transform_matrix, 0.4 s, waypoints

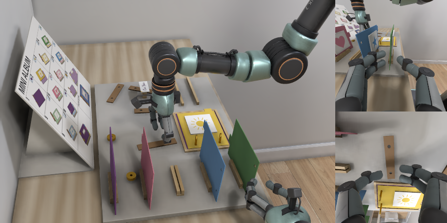R 503 -246 849, 0 0 -100, 12 -99 0, 32, tips 0 -25 130, 12 24 131, -12 24 131. L 322 27 893, 7 -98 -17, -100 -6 -8, 24, tips 0 21 145, 12 -20 146, -12 -20 147. Base. Camera 669 601 1554, -17 -79 -59, -98 19 3
right matrix: 0.993 0.122 -0.001 0.503 0.122 -0.993 -0.004 -0.246 -0.001 0.003 -1.000 0.849; gripper: 0.032; thumb: 0.000 -0.025 0.130; index: 0.012 0.024 0.131; middle: -0.012 0.024 0.131
left matrix: -0.066 -0.995 0.073 0.322 -0.177 -0.060 -0.982 0.027 0.982 -0.078 -0.172 0.893; gripper: 0.024; thumb: 0.000 0.021 0.145; index: 0.012 -0.020 0.146; middle: -0.012 -0.020 0.147
base: 0.000 0.000 0.000

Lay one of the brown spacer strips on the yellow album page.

right matrix: 0.993 0.121 0.002 0.503 0.121 -0.993 0.003 -0.244 0.002 -0.003 -1.000 0.813; thumb: 0.000 -0.025 0.129; index: 0.012 0.024 0.130; middle: -0.012 0.024 0.130
left middle: -0.012 -0.021 0.146
